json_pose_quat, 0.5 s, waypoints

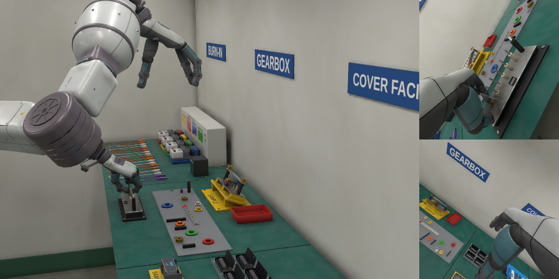R 630 -289 540, 0 0 -100, 100 0 0, 119, tips 21 -14 152, 30 130 154, 6 130 155. L 622 314 42, 24 28 -93, -88 47 -9, 0, tips 23 -44 134, 28 -67 137, 9 -56 79. Base. Camera 266 -1655 691, 32 92 -22, 94 -34 -2
{"right": {"position": [0.630, -0.289, 0.540], "rotation": [0.000, -0.707, -0.707, -0.001], "gripper": 0.119, "thumb": [0.021, -0.014, 0.152], "index": [0.030, 0.130, 0.154], "middle": [0.006, 0.130, 0.155]}, "left": {"position": [0.622, 0.314, 0.042], "rotation": [0.176, -0.512, 0.839, 0.056], "gripper": 0.000, "thumb": [0.023, -0.044, 0.134], "index": [0.028, -0.067, 0.137], "middle": [0.009, -0.056, 0.079]}, "base": [0.000, 0.000, 0.000]}

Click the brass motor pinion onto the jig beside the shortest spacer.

{"right": {"position": [0.630, -0.289, 0.539], "rotation": [0.000, -0.707, -0.707, 0.000]}, "left": {"position": [0.621, 0.314, 0.048], "rotation": [0.179, -0.513, 0.837, 0.060], "thumb": [0.023, -0.043, 0.134], "index": [0.027, -0.068, 0.137], "middle": [0.009, -0.056, 0.080]}}
